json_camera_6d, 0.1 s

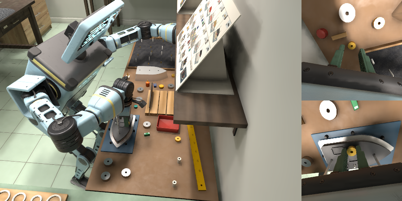R -115 105 1112, 0 77 64, -1 64 -77, 22. L 235 -221 1497, 0 77 64, -82 -36 44, 36. Base. Camera 862, -1 -76 -65
{"right": {"position": [-0.115, 0.105, 1.112], "rotation": [1.000, 0.004, -0.011, -0.010, 0.643, -0.766], "gripper": 0.022}, "left": {"position": [0.235, -0.221, 1.497], "rotation": [-0.572, 0.525, -0.630, -0.821, -0.361, 0.443], "gripper": 0.036}, "base": [0.000, 0.000, 0.000]}

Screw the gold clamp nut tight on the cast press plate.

{"right": {"position": [-0.115, 0.105, 1.112], "rotation": [1.000, 0.007, -0.015, -0.016, 0.645, -0.764], "gripper": 0.000}, "left": {"position": [0.235, -0.220, 1.497], "rotation": [-0.572, 0.525, -0.630, -0.821, -0.362, 0.443], "gripper": 0.036}, "base": [0.000, 0.000, 0.000]}
